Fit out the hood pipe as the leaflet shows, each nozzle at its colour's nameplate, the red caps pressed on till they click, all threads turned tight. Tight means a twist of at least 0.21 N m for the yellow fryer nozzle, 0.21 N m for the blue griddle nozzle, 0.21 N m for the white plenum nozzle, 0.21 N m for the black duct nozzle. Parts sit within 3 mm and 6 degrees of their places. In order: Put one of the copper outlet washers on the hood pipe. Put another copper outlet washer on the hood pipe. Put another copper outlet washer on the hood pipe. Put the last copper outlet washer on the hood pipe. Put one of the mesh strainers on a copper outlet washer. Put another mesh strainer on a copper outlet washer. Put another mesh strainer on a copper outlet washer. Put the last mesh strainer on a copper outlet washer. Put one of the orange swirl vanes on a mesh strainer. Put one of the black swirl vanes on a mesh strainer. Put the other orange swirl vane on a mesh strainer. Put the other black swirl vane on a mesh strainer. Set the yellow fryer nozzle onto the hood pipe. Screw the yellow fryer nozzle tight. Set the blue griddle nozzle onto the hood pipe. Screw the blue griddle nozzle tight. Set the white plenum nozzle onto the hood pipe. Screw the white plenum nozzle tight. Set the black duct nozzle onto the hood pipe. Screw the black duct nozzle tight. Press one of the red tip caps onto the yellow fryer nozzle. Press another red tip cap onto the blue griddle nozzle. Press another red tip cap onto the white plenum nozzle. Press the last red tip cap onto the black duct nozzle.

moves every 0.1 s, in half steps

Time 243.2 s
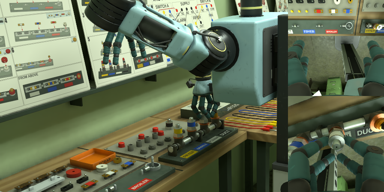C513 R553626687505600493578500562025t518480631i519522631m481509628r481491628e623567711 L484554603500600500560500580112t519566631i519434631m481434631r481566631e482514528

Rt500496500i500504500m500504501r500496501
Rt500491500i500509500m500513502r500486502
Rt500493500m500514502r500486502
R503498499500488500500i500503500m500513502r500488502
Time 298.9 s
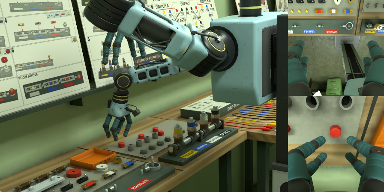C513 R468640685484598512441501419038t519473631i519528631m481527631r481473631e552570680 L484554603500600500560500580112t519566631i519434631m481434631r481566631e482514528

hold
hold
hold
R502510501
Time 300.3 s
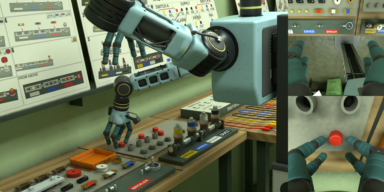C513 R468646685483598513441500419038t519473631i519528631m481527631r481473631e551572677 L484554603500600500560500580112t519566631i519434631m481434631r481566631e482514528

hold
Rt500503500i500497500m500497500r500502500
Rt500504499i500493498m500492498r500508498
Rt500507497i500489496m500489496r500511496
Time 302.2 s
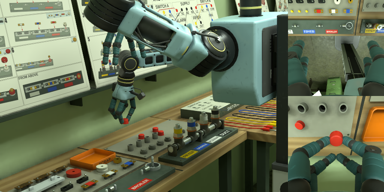C513 R474620681482598513441500419017t519484630i519517631m481508628r481492628e558564691 L484554603500600500560500580112t519566631i519434631m481434631r481566631e482514528

R598430450
R613460442
R623480440
R626494439
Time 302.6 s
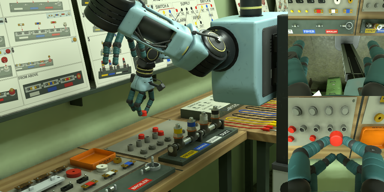C513 R493613671482597513441500419017t519484630i519517631m481508628r481492628e568563701 L484554603500600500560500580112t519566631i519434631m481434631r481566631e482514528

R626500439e555508534
R622504437
R616506441
R598514450
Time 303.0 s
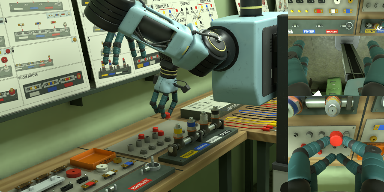C513 R513614660482597513441500419017t519484630i519517631m481508628r481492628e577565706 L484554603500600500560500580112t519566631i519434631m481434631r481566631e482514528

R574520463
R545518477
hold
R508502497
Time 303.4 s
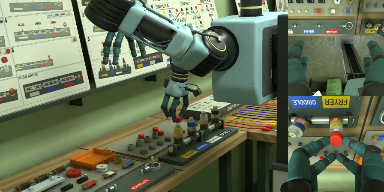C513 R520616657483598513441500419017t519484630i519517631m481508628r481492628e580567707 L484554603500600500560500580112t519566631i519434631m481434631r481566631e482514528

hold
hold
R503500499499500497500
R500502500496500494500
R498504499495500491500
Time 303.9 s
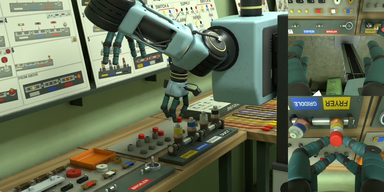C513 R520617657485598512441501420017t519484630i519517631m481508628r481492628e580567707 L484554603500600500560500580112t519566631i519434631m481434631r481566631e482514528

R497504501
R500506500
R503510499
R503512499
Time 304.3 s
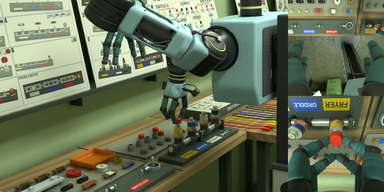C513 R520618657488599510441501419017t519484630i519517631m481508628r481492628e580568706 L484554603500600500560500580112t519566631i519434631m481434631r481566631e482514528

R503512499
R502512501
R503514499
R503514499
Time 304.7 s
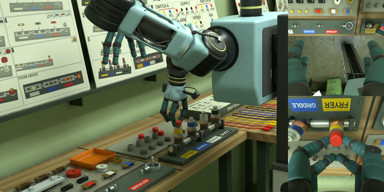C513 R520621657488599511441501420017t519484630i519517631m481508628r481492628e580569706 L484554603500600500560500580112t519566631i519434631m481434631r481566631e482514528

R503512499
hold
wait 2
R503502499t500507498i500486495m500496498r500504498
R503506499t500515494i500475488m500486492r500514492
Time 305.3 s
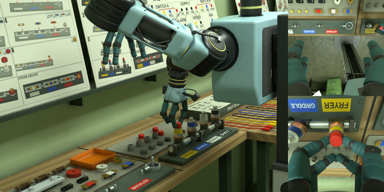C513 R520622657488599510441501420017t519484630i519517630m481507627r481493627e580569706 L484554603500600500560500580112t519566631i519434631m481434631r481566631e482514528

R502510501t500523489i500465479m500476484r500525484
R502516501m500477485
R504520502t500523489i500466480
R504522500m500477485
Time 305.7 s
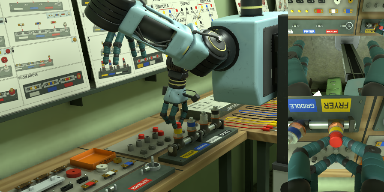C513 R520623657487599510441501420015t519485630i519516630m481505626r481495627e580570706 L484554603500600500560500580112t519566631i519434631m481434631r481566631e482514528

hold
hold
R504506502
R504496502
R504494500
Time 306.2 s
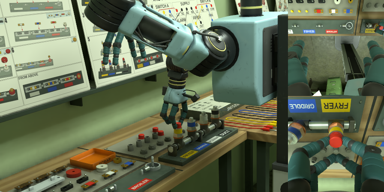C513 R520623657488599510441501420015t519485630i519516630m481505626r481495627e580570706 L484554603500600500560500580112t519566631i519434631m481434631r481566631e482514528

hold
hold
hold
Rt500512495i500481492m500488493r500512493
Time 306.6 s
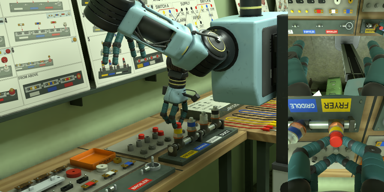C513 R520622657488599510441501420015t519485630i519516630m481505626r481495627e580570706 L484554603500600500560500580112t519566631i519434631m481434631r481566631e482514528

Rt500499500i500499500m500501500r500501500
Rt500498500i500502500m500502500r500498500
Rt500496500i500504500m500504500r500496500
Rt500493501i500507500m500510502r500489502
